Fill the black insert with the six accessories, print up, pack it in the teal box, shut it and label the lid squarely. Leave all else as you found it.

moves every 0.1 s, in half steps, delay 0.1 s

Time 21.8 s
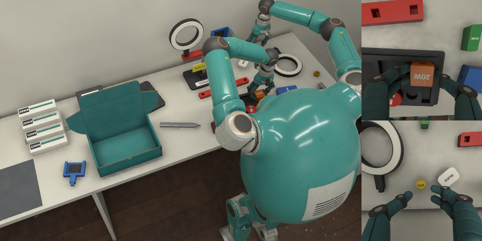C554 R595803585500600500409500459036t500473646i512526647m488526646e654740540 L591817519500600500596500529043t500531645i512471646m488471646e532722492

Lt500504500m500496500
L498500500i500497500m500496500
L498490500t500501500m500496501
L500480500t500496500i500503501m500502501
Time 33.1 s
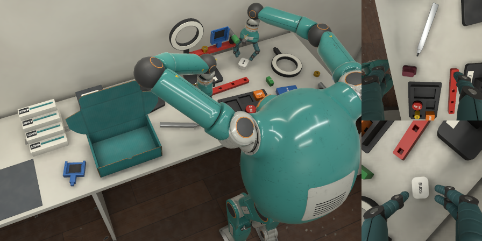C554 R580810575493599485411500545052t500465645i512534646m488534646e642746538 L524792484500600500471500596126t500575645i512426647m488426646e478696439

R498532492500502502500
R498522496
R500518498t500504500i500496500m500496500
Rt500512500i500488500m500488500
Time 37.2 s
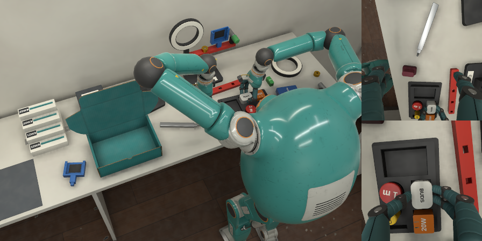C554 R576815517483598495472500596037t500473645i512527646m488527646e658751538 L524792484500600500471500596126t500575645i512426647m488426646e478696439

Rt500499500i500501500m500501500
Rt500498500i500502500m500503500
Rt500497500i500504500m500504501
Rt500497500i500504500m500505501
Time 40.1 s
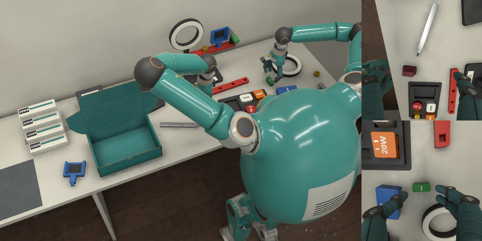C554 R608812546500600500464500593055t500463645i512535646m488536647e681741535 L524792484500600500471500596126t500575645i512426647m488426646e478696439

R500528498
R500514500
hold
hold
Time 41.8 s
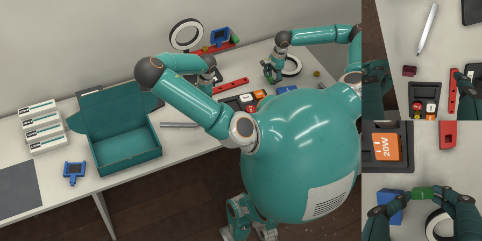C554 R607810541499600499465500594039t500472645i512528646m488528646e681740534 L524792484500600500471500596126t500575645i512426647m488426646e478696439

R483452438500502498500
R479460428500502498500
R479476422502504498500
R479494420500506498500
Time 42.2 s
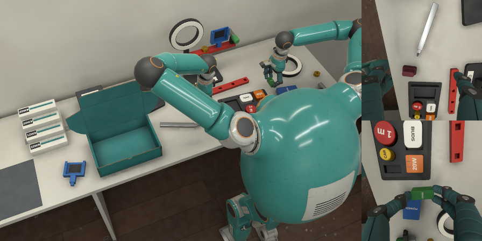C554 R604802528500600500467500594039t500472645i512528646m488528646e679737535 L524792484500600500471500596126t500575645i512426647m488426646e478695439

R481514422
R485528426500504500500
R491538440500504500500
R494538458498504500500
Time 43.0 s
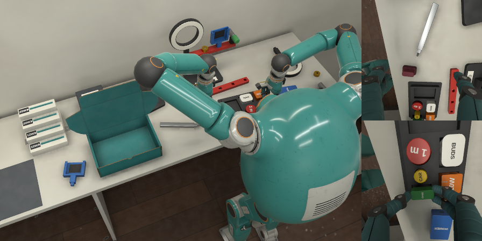C554 R599812507500600500472500596039t500472645i512528646m488528646e667746538 L524792484500600500471500596126t500575645i512426647m488426646e478695439

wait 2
R500502500
R500504500
R500506500
R500508498500502500500
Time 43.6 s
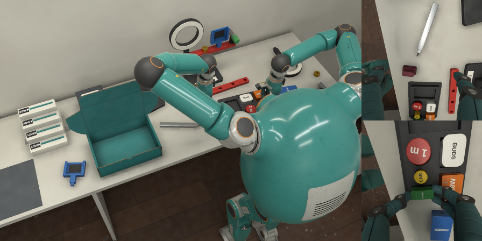C554 R599812507500600500472500596039t500472645i512528646m488528646e666746538 L524792484500600500471500596126t500575645i512426647m488426646e478695439

R500512498
R500514500
R500514500
R500514500t500512497i500489497m500491498
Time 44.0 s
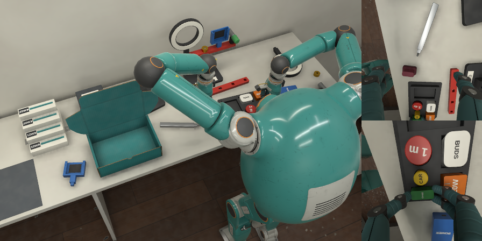C554 R599815507500600500473500596039t500472645i512528646m488528646e666748538 L524792484500600500471500596126t500575645i512426647m488426646e478695439

Rt500504499i500496499m500497499
Rt500499500i500501500m500501500
Rt500498500i500503500m500502500
R500502500t500497500i500504500m500504500
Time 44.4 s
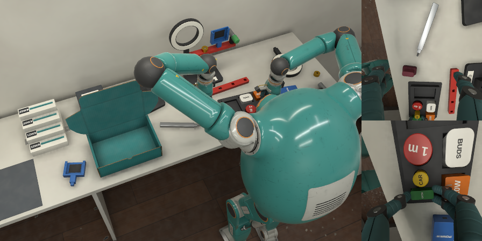C554 R599816507500600500473500596041t500471645i512528646m488528646e666749537 L524792484500600500471500596126t500575645i512426647m488426646e478695439

Rt500497500i500505500m500504500
Rm500504500
Ri500505501m500504501
Ri500505501
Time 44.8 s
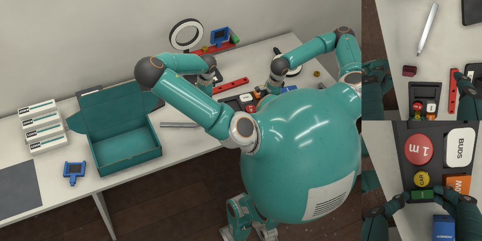C554 R599816507500600500473500596046t500467645i512531646m488531646e666749537 L524792484500600500471500596126t500575645i512426647m488426646e478695439

R502498502m500504501
R502490504i500505501
R506478508i500504500m500501500
R514466514498500500500t500496500i500505500m500503500
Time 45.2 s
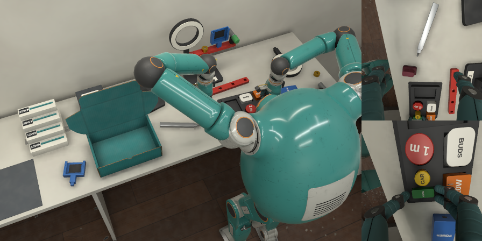C554 R599815507500600500473500596050t500467645i512534647m488534647e667748537 L524792484500600500471500596126t500575645i512426647m488426646e478695439

R524458526496502498500t500490500i500507500m500507500
R536456538
R548464546498504498500i500504500e566454483
R558474551498506500500
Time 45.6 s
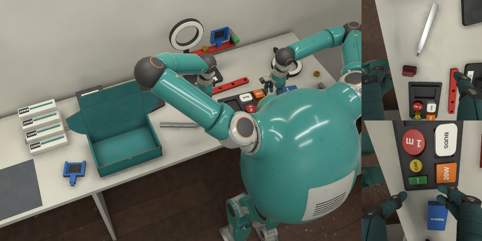C554 R605807512501600498473502596063t500460645i512541647m488539647e675741536 L524792484500600500471500596126t500575645i512426647m488426646e478695439

R564484551500506500500
R566492547504506500500
R560502539504506502500
R548508530502504502500
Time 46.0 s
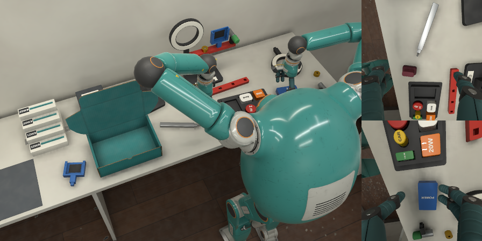C554 R619803523501600499478502597067t500457645i512542647m488541647e692734530 L524792484500600500471500596126t500575645i512426647m488426646e478695439

R530510520502504500500
R514508510
R506506504
hold
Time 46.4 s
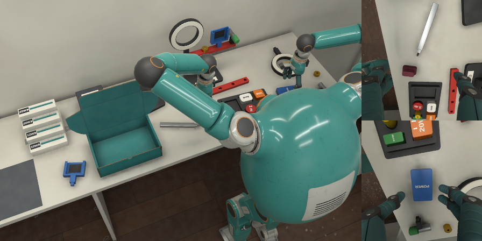C554 R626805528500600500480500598068t500457645i512542647m488541647e699732525 L524792484500600500471500596126t500575645i512426647m488426646e478695439

hold
hold
R500510500
R500522500
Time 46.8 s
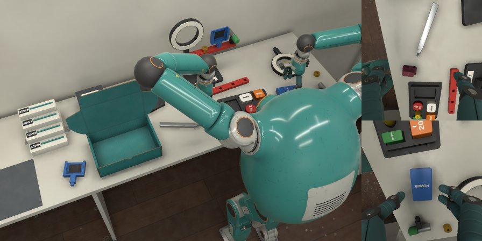C554 R626805528500600500480500598068t500457645i512542647m488541647e699732525 L524792484500600500471500596126t500575645i512426647m488426646e478695439

R502536500
R502542500500498500500
R500540500
R500534500
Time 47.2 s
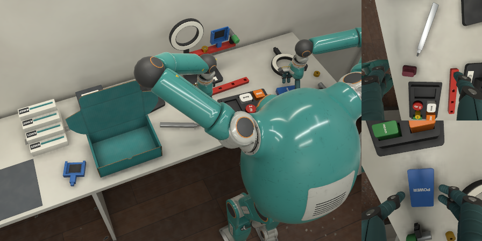C554 R627813528500600500480500598068t500457645i512542647m488541647e699736525 L524792484500600500471500596126t500575645i512426647m488426646e478695439

R500524500
R500516500t500504500i500496500m500496500
R500508500t500512500i500488500m500488500
Rt500512500
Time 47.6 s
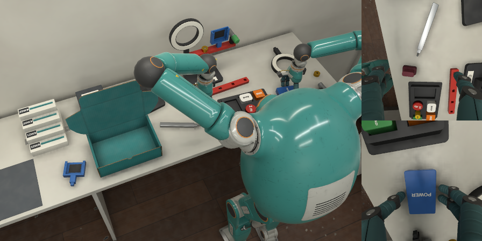C554 R627818528500600500480500598065t500459645i512541647m488540647e698739526 L524792484500600500471500596126t500575645i512426647m488426646e478695439

Rt500501500i500499500m500499500
Rt500504499i500499499m500498499
Rt500511498i500494498m500493498
Rt500517496i500488497m500487497
R498496500500498500500i500489498
R496488498500494500500t500517496i500487498m500485497
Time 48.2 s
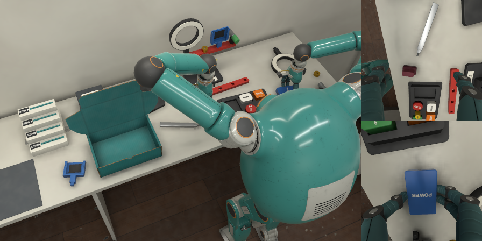C554 R627818528500600500479500598053t500465645i512535646m488535646e698739526 L524792484500600500471500596126t500575645i512426647m488426646e478695439

R486472496500486500500
R476458492500476500500e484478512
R464448488500464500500i500487498
R454444484500456500500
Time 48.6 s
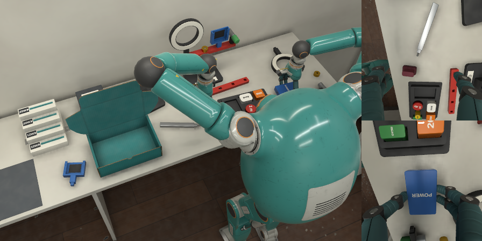C554 R623811527500600500466500594053t500465645i512535646m488535646e696737527 L524792484500600500471500596126t500575645i512426647m488426646e478695439

R446448483500450500500
R438454481500448500500
R432460477498448500500
R426464475498448500500
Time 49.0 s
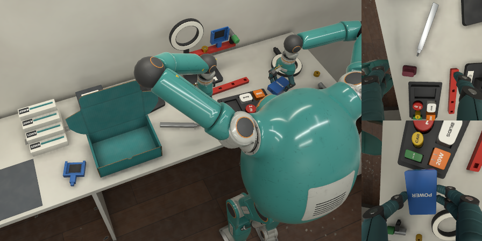C554 R610800523501600500434500575053t500465645i512535646m488535646e685734533 L524792484500600500471500596126t500575645i512426647m488426646e478695439

R420474471500448498500
R416484467500448498500e394498523
R414496467500448498500e394502515
R412504467498448500500e396510507
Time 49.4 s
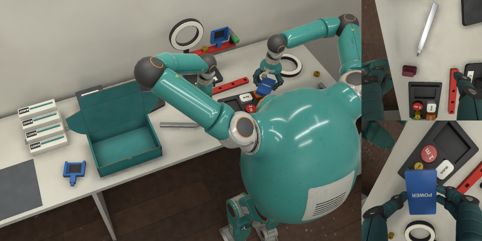C554 R592796516503600500410502543053t500465645i512535646m488535646e665734539 L524792484500600500471500596126t500575645i512426647m488426646e478696439

R414516467496448500500e400516499
R420526467496450500500
R424532469498450502500
R430540471498450502500
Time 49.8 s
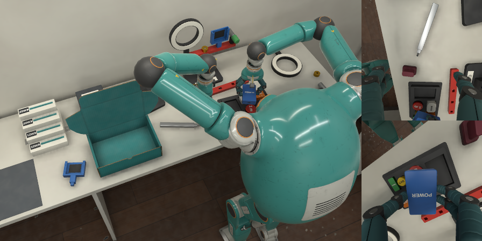C554 R574800509504600499400504505053t500465645i512535646m488535646e642738539 L524792484500600500471500596126t500575645i512426647m488426646e478695439

R442544477498456504500
R458544480500464506500
R474532488502476508500
R488518496502488506500
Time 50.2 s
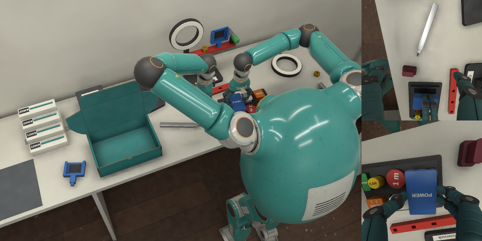C554 R562810504502600499403502474053t500465645i512535646m488535646e629744536 L524792484500600500471500596126t500575645i512426647m488426646e478695439

R498508500
R500502498500498502500
hold
hold
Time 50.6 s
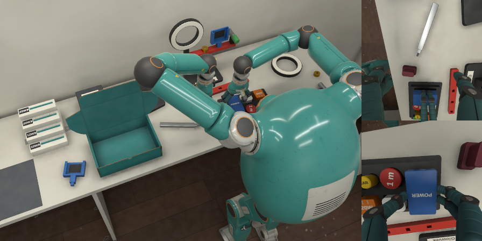C554 R561811504500600500405500470053t500465645i512535646m488535646e628746535 L524792484500600500471500596126t500575645i512426647m488426646e478695439

Lt500501500
Lt500505498i500495498m500495498
Lt500514492i500486493m500486493
Lt500521485i500477486m500477486
Lt500522483i500477484m500476484
Lt500516486i500483487
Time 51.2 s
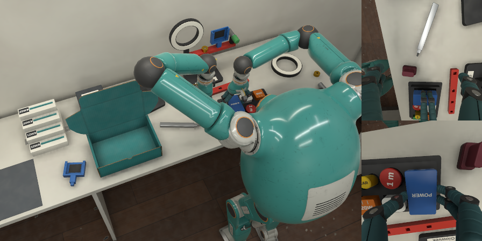C554 R561811504500600500405500470053t500465645i512535646m488535646e629746535 L524792484500600500471500596126t500586639i512414641m488415641e478695439

hold
Lt500503497
hold
hold
R500502502
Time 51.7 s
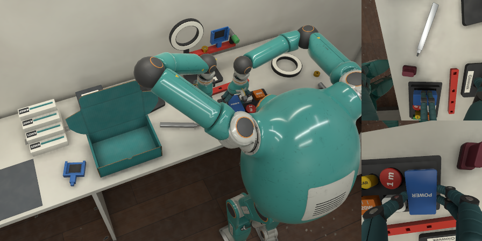C554 R561811504500600500405500470053t500465645i512535646m488535646e629746535 L524792484500600500471500596126t500602626i512399629m488398629e478695439

R500506502500498498500
R502510502
R502510502500498500500
R500512502
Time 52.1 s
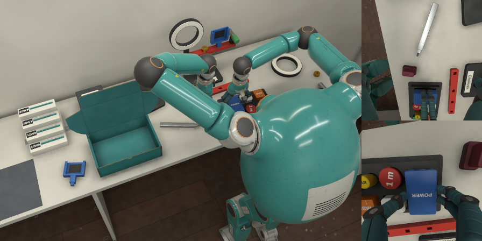C554 R561813504500600500405500469053t500465645i512535646m488535646e628746535 L524792484500600500471500596126t500602626i512399629m488398629e478695439

R500514502
R500514500
R500514500t500513498i500490499m500489499
Rt500504500i500497500m500496500
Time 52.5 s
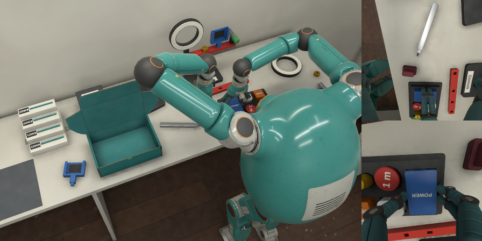C554 R561816505500600500405500469053t500465645i512535646m488535646e629748535 L524792484500600500471500596126t500602626i512399629m488398629e478695439

Rt500499500i500501500m500501500
Rt500498500i500503500m500503500
Rt500497500i500504500m500504500
Rt500496500i500505500m500505500
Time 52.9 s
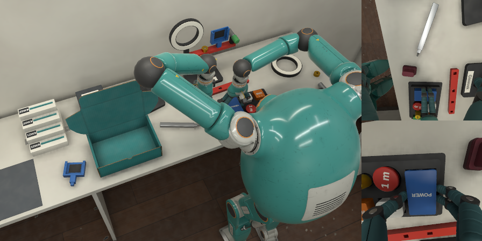C554 R561816505500600500405500469056t500463645i512536646m488536646e629749535 L524792484500600500471500596126t500602626i512399629m488398629e478695439

hold
Rt500495500m500504501
R502502500i500501500m500501500
Rt500495500
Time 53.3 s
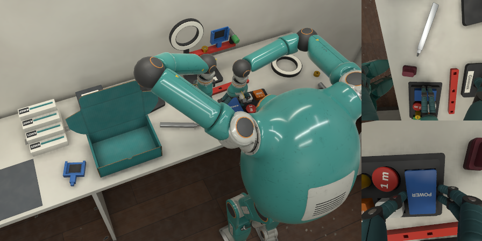C554 R561817505500600500405500469062t500461645i512540646m488541647e629749535 L524792484500600500471500596126t500602626i512399629m488398629e478696439

Rt500495500
R502496500500498500500t500495500
R504490502500496498500t500495500
R506476506500490498500t500498500
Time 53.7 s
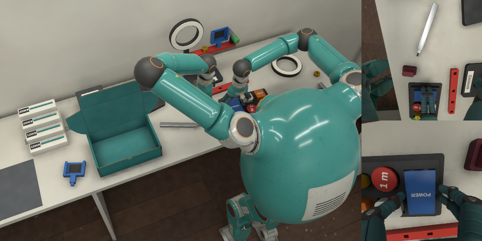C554 R562816505501600500405501468066t500457645i512540646m488540646e629749535 L524792484500600500471500596126t500602626i512399629m488398629e478696439

R512462510502484496500t500497500i500504500m500505500 L502500500t500496504i500505503m500504503
R520446520502476496500t500489500i500513500m500513500 L510500504t500488510i500513508m500513508
R528436528500470498500t500485500i500517500m500517500 L524502510t500488510i500513508
R536432536498464500500m500514500e548450516 L544508520t500487510i500512508m500512507
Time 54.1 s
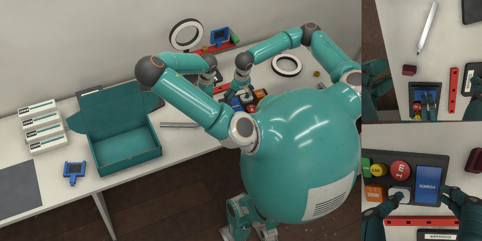C554 R566805509503600501412503452085t500448645i512550647m488550647e633741537 L527792485500600500471500596126t500593633i512408635m488408635e479695441

R544432546496460502500t500493500 L564512525500498500500t500490508m500510507
R546434552494456506500 L576516529t500496503i500505504m500505504
R549434556494454508500 L582520533500498500500t500496503i500505503m500505503
R549436558498452508500 L582524535t500497502i500503502m500502501e567506583
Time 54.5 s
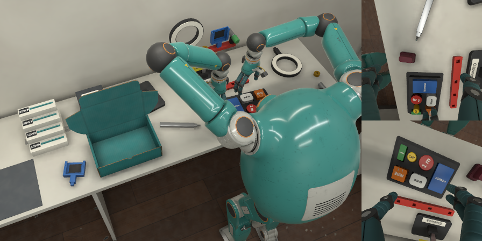C554 R576790519499600498432498426099t500441645i512557647m488558647e649732540 L542795491500600500470500595126t500585640i512416641m488416641e490695458

R547436558500452506500 L580524535t500492504i500506502m500505502e571506575
R547438558500452506500 L578522535t500498501i500502501m500502501
R545438560500452506500 L576524535t500501499i500500501m500501500
R545442562500454506500 L574526535m500499500
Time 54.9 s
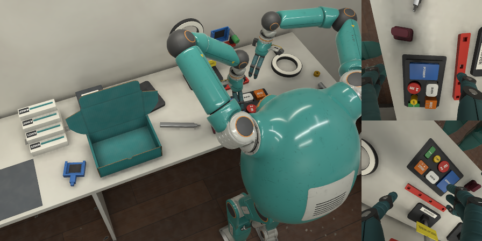C554 R585777530495600497459496409100t500441645i512557646m488558647e660728539 L558800498499600500470500595126t500580642i512420642m488419642e501697471

R541444560502456506500 L570530533t500502499i500499500
R537452554502462502500 L558534525
R530460544502470500500 L542534520
R518474530502482500500 L524528512
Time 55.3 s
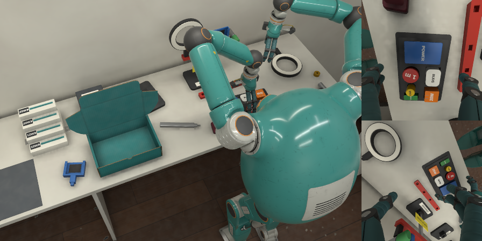C554 R594766543493600496489495401100t500441645i512557646m488558647e670724537 L572807504499600499470500595126t500583641i512418642m488418642e515703482

R508486516502492500500 L512516506
R504494506502496500500 L504508502
hold
hold
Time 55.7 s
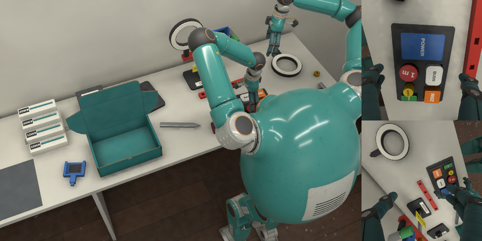C554 R596763546493600497495497400100t500441645i512557646m488558647e672723536 L574810506500600500470500595126t500583641i512418642m488418642e519707485

hold
L498512500500498500500
L500526500
L500534500e510518510
L500532500e508516508
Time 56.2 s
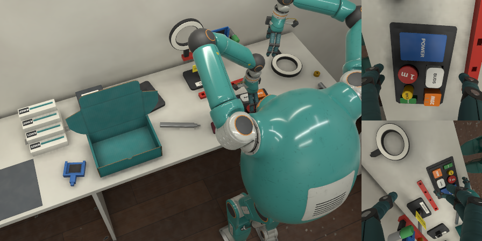C554 R596763546493600497495497400100t500441645i512557646m488558647e672723536 L574813506500600500469500595126t500583641i512418642m488418642e519708485

L500532500e506518508
L500532500e506520508
L500526500e504516506
L500518500e504510504
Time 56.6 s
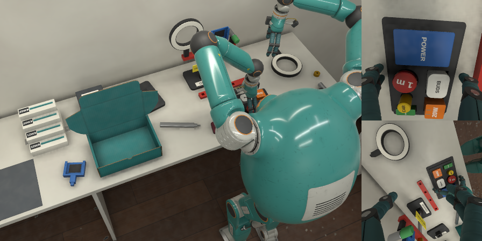C554 R596763546493600497495497400100t500441645i512557646m488558647e672723536 L574820506500600500469500595126t500583641i512418642m488418642e521713487

L500512500
hold
hold
Lt500495503i500502501
Lt500488505
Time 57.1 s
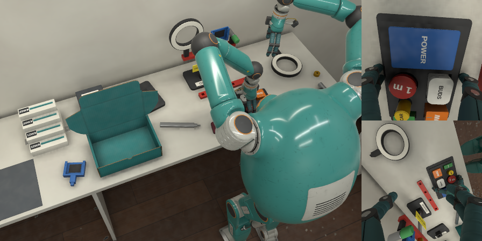C554 R596763546493600497495497400100t500441645i512557646m488558647e672723536 L574823506500600500469500595126t500583641i512418642m488418642e521714488

Lt500488504
hold
hold
L500502498t500496502
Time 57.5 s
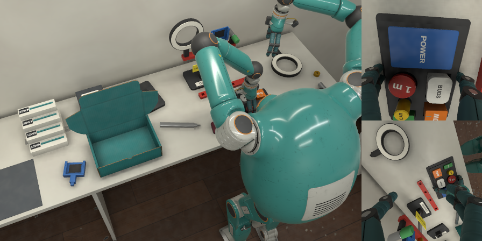C554 R596763546493600497495497400100t500441645i512557646m488558647e672723536 L574822506500600500469500595126t500575644i512418642m488417642e521714488

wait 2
Lt500495501
Lt500494501
L500504498498500498500
Lt500499501i500505502m500504502
Lt500491504i500514505m500512505
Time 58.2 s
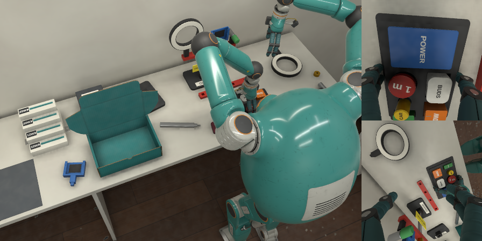C554 R596763546493600497495497400100t500441645i512557646m488558647e672723536 L574822506500600500469500595126t500573644i512418642m488417642e521714488

Lt500480506i500522507m500521507
L500502500t500474507i500524508m500522507
L498500498t500472507i500526508m500525508
L496490496t500470506
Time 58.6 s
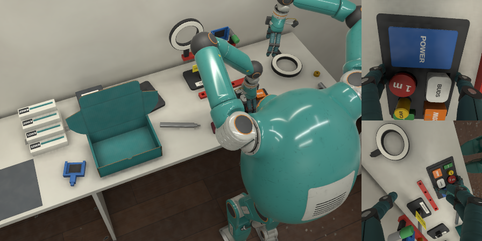C554 R596763546493600497495497400100t500441645i512557646m488558647e672723536 L574822506500600500469500595126t500571646i512426645m488426645e521714488

L490470496t500469506
L486448500500498500500t500468505m500521505
L484430502500496500500t500469505
R500500500 L484422504500494500500
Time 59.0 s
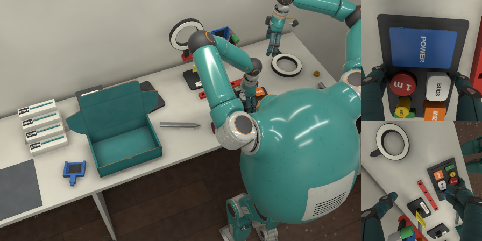C554 R596763546493600497495497400100t500441645i512557646m488558647e672723536 L572816505500600500468500595126t500571647i512427646m488427646e518710486

L480422504500494500500
L478424506500494500500
L476430506500494500500
L476440504498494500500e480466470
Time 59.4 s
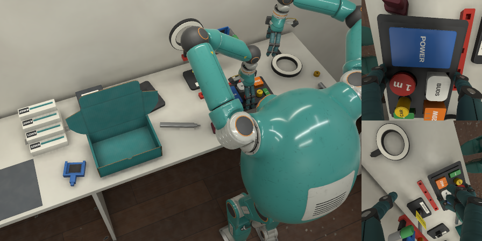C554 R596763546493600497495497400100t500441645i512557646m488558647e672722536 L568800507500600500464500593126t500571647i512426646m488426646e512700479

L482458502498494500500
L490474502
L496488500
hold
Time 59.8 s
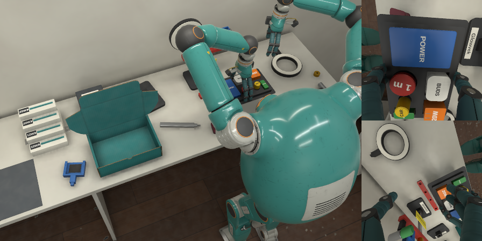C554 R596763546493600497495497400100t500441645i512557646m488558647e672722536 L564790507500600499461501592126t500571647i512426646m488426646e508695474

hold
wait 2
B499502500
B499505500
B498508500
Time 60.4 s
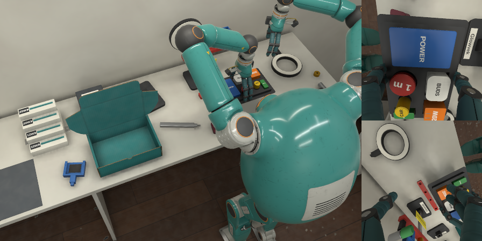C554 R596763546493600497495497400100t500441645i512557646m488558647e671722536 L564790507500600499461501592126t500571647i512426646m488426646e508695474

B497510500
B496513500
B496515500
B495517500
